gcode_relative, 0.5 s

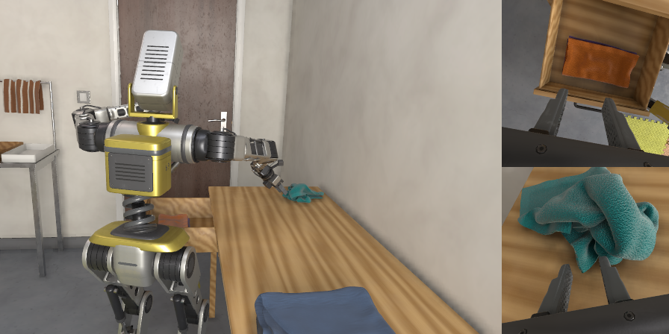R 672 -389 807, 46 -54 -71, -76 -65 0, 35. L 480 151 997, 5 -16 -99, -95 -31 0, 45. Base. Camera -1111 -507 1363, 96 15 -24, 17 -98 5

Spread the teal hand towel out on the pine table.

T1 G91 G1 X10.1 Y-12.6 Z-18.2
